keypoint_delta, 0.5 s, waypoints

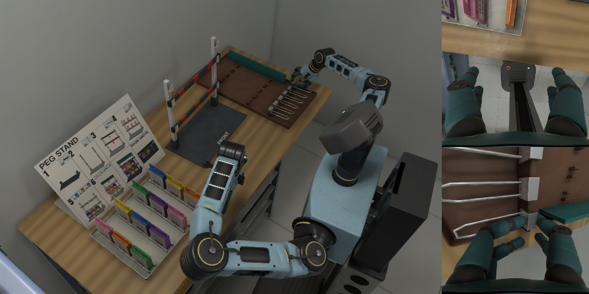R 375 1202 1371, -32 92 24, -74 -40 55, 8, tips 19 9 121, 19 33 135, -19 42 131, -19 8 119. L 24 1041 663, -3 100 7, 45 -5 89, 112, tips 19 66 131, 19 -66 131, -19 -66 131, -19 66 131. Base. Camera 2015, 0 77 63, 100 0 0

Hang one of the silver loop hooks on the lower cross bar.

R434430478524504500534515492t497503499i500490499m500500500r500500500 L500500499500499500501500500 B500500500
